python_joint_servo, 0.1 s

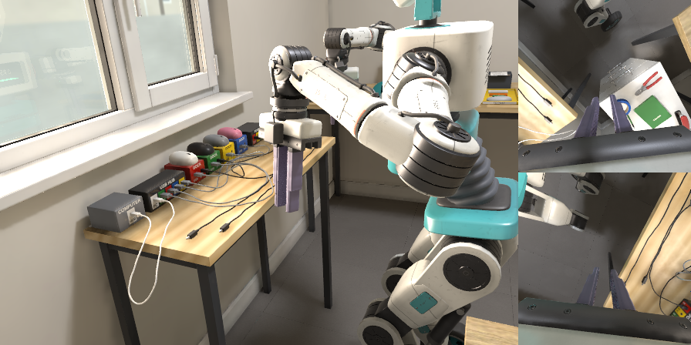R joints 99 41 -86 124 -82 100 -23, 355 -163 129, 4 -12 -99, 96 29 0, 25. L joints 119 113 -96 136 90 -112 87, 234 460 130, 5 11 -99, -90 43 0, 25. Torso joints 298. Base. Camera -108 1098 471, 49 -79 -36, -86 -50 -9
right.servo_j([1.722, 0.712, -1.508, 2.168, -1.434, 1.751, -0.406])
right.gripper.move(0.025)
left.servo_j([2.076, 1.965, -1.683, 2.379, 1.574, -1.954, 1.525])
left.gripper.move(0.025)
torso.move(0.298)
base.move(0.000, 0.000, 0.000)

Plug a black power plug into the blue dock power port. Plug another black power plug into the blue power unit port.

right.servo_j([1.723, 0.709, -1.509, 2.168, -1.433, 1.752, -0.404])
left.servo_j([2.077, 1.972, -1.680, 2.382, 1.573, -1.954, 1.520])
base.move(0.000, 0.000, -0.085)
